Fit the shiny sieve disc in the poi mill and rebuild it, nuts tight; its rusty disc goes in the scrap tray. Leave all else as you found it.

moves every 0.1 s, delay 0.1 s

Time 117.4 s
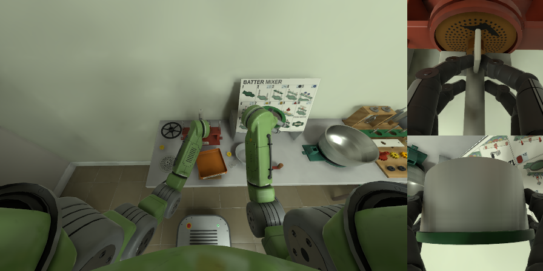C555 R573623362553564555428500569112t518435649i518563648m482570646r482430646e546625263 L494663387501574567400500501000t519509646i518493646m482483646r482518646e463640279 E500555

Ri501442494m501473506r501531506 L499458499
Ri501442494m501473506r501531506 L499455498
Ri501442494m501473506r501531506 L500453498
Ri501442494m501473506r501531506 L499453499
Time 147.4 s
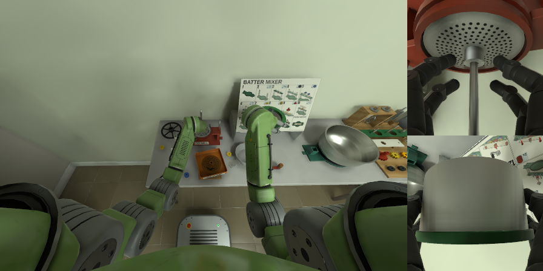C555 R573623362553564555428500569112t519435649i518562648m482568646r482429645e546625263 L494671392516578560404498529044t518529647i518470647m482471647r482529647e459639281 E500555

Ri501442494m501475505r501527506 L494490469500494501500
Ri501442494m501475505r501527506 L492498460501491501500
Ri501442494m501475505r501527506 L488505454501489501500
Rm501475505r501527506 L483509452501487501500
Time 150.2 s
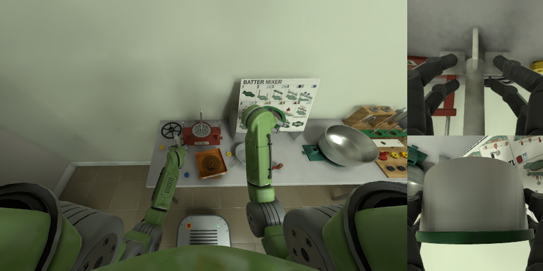C555 R573623362553564555428500569112t519434649i518562648m482568646r482429645e546625264 L458695364489574566401500483043t518529647i518470647m482471647r482529646e448648248 E500555

Lt500495500i500505500m500505500r500495500
hold
Lt500495500i500505500m500505500
Lt500495500i500505500m500505500r500495500
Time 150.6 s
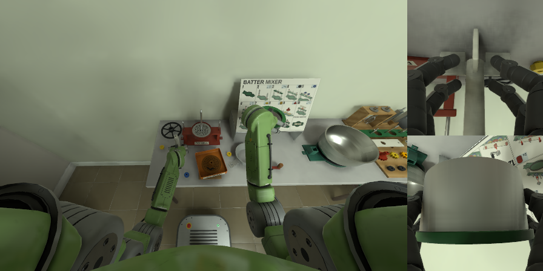C555 R573623362553564555428500569112t519434649i518562648m482568646r482429645e546625264 L458695364489574566401500483034t518525647i518475647m482475647r482525646e448648248 E500555

Lt500495500i500505500m500505500r500495500
Lt500495500i500505500m500505500r500495500
Lt500495500i500505500m500505500r500495500
Lt500495500i500505500m500505500r500495500
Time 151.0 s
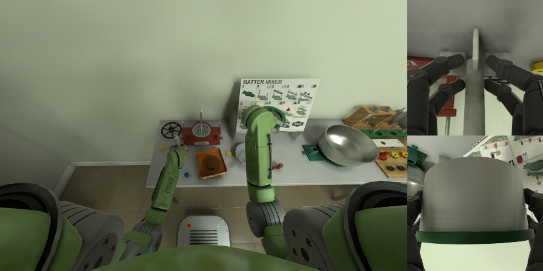C555 R573623362553564555428500569112t519434649i518562648m482568646r482429645e546625264 L458695364489574566401500483022t518519647i518480647m482480647r482520647e448648248 E500555

Lt500495500i500505500m500501500r500500499
Lt500495500i500505500r500501500
Lt500495500i500505500
Lt500495500i500505500
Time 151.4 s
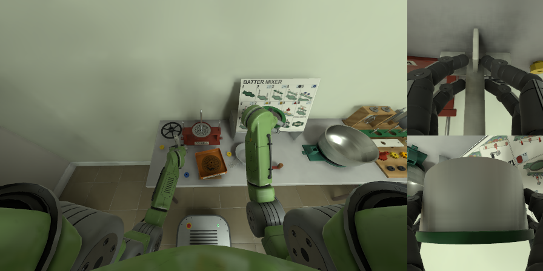C555 R573623362553564555428500569112t519434649i518562648m482568646r482429645e546625264 L458695364489574566401500483011t518512647i518486647m482481647r482521647e448648248 E500555

Lt500495500i500505500
Lt500495500i500506500
Lt501500500i500506500
Lt500496498i500506497m500507497r500494498
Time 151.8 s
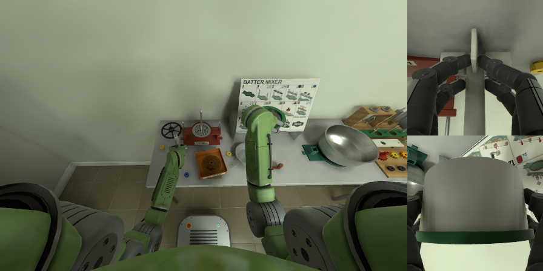C555 R573623362553564555428500569112t519434649i518562648m482568646r482429645e546625264 L458695364489574566401500483003t519510647i518490648m482481647r482521647e448648248 E500555

Lt500488494i500517491m500519493r500482494
Lt500480490i500525485m500527488r500473488
Lt500479489i500527484m500529487r500471487
Lt500483491i500523487m500524489r500476490
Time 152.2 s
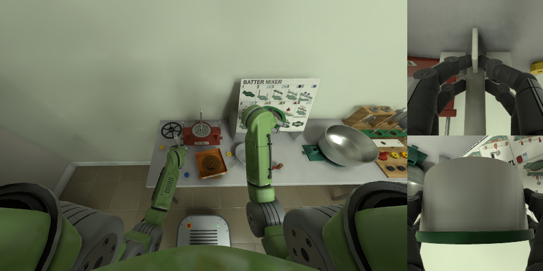C555 R573623362553564555428500569112t519434649i518562648m482568646r482429645e546625264 L458695364489575566401500483000t519507646i518492646m482484646r482518646e448648248 E500555

L500497499t500486493i500519490m500519492r500482493
L500494499
L500490499
L500487499
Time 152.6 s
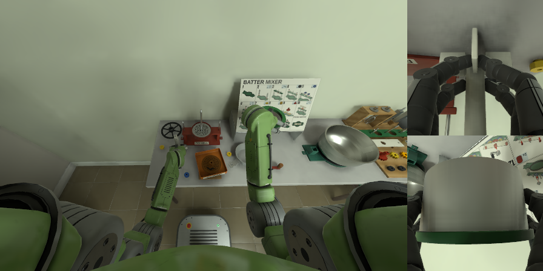C555 R573623362553564555428500569112t519434649i518562648m482568646r482429645e546625263 L458692364489575566401500483000t519508646i518491646m482483646r482518646e448648247 E500555

L500487499
L500489499t499484492i500522488m500522490r500479491
L499493499t499482490i500525486m500525488r500476489
Lt499481489i500527484m500528487r500473487
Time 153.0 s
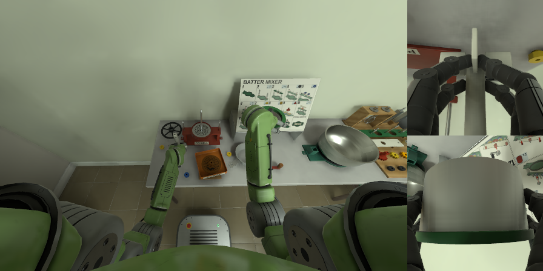C555 R573623362553564555428500569112t519434649i518562648m482568646r482429645e546625264 L458689364489574566401500483000t518507646i518492646m482484646r482518646e448648248 E500555

hold
hold
L502494498r500474488
L504487497
L506477495501501501500
